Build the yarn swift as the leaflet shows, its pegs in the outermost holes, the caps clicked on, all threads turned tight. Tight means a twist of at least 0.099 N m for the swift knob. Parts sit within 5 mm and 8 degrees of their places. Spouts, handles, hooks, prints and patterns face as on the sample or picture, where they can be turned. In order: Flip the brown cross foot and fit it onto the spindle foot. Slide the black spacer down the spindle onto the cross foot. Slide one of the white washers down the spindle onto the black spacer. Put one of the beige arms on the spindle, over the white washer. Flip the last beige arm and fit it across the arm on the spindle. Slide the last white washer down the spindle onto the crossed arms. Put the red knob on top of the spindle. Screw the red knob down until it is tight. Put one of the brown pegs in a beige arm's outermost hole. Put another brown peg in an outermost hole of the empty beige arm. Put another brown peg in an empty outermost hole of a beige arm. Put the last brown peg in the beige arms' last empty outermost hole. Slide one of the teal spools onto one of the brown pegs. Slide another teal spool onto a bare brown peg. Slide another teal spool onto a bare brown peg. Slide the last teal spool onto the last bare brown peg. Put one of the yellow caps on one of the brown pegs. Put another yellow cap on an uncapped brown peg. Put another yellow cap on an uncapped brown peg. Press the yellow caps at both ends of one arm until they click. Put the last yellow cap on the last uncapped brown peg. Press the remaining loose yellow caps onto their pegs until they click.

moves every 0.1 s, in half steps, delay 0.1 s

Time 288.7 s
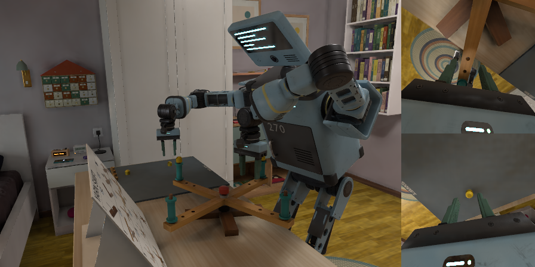C512 R459602602500600500400500490041e499540667 L542595503499600501429499571052e587500453

hold
L500500500
hold
L500500500500498500500
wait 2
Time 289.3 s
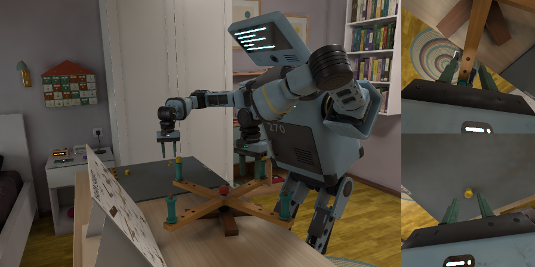C512 R459604603500600500400500491041e499541668 L542595503499600501429499570052e587500453

R500516500 L500516500
R497530501 L500532500499500497500
R499538502499498497500 L500542500
R499534502 L500542500e481516507
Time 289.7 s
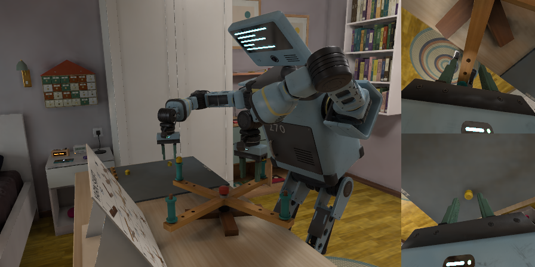C512 R459607603500600500400500490041e499542668 L542598503500600500429500570052e585502453

R499530502500500500500e497500496 L501536498
R500522500 L500524500
L500514500
R500504500
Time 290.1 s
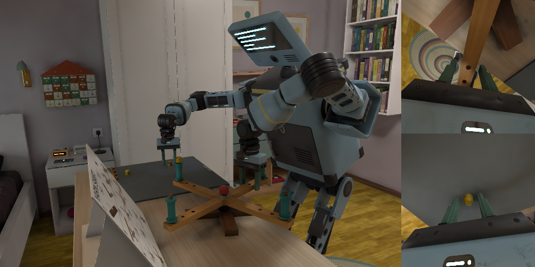C512 R459613603501600500400500490041e499542667 L542606502500600500429500570052e582505454

hold
hold
R500500500500500500471 L500500500500500500471
hold
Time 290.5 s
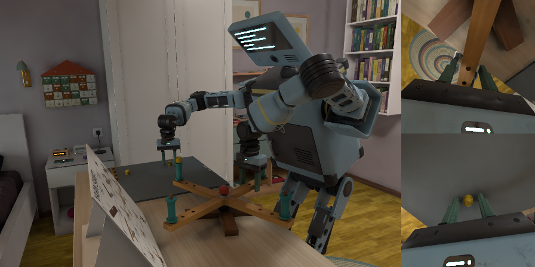C512 R459614603500600500400500490041e499543667 L542606503500600500429500570051e582505454

hold
hold
R502498496 L501500498500502500500
R504490482 L508500493500508500500
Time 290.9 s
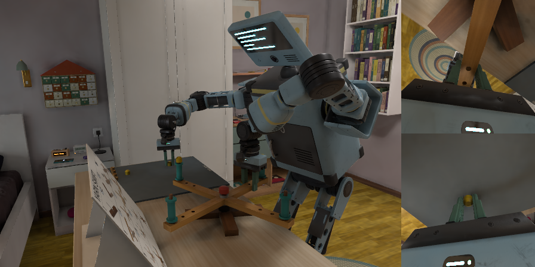C512 R459614603500600500400500490020e499543667 L542606502500600500429500570032e582505454

R508482464 L514500484500516500500
R511474448500500500490 L521500474500526500500
R513470438 L525500465500534500500e539522459
R513468433 L527500462500536500500e545524455
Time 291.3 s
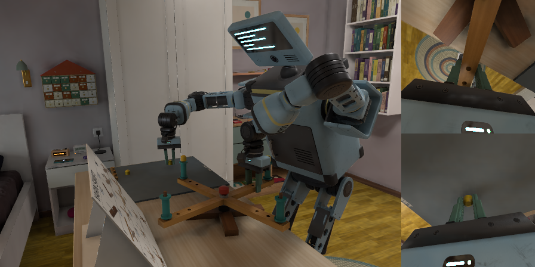C512 R461609594501600500401501490020e496543663 L545606498500600500441500581032e585506451

R514464427 L524500458500538500500e550526455
R514462427 L520498456500538500500e550528459
R516466428500500500500 L518500456500536500500
R516464428 L514500456500536500500
